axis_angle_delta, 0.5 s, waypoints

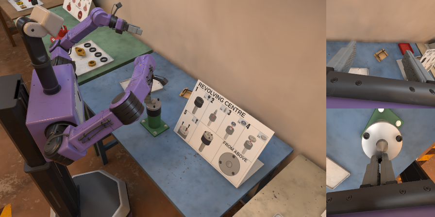R 435 50 979, 0 0 -100, -34 -94 0, 9. L 472 400 1153, 90 -18 -39, -4 -93 35, 94. Base. Camera 282 -899 1883, 17 68 -71, 97 -25 -1

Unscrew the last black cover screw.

right position: 0.0 0.0 -0.1; rotation: 0.00 0.00 1.00 71.3; gripper: 0.0
left position: 0.0 0.0 0.0
base: 0.0 0.0 0.0
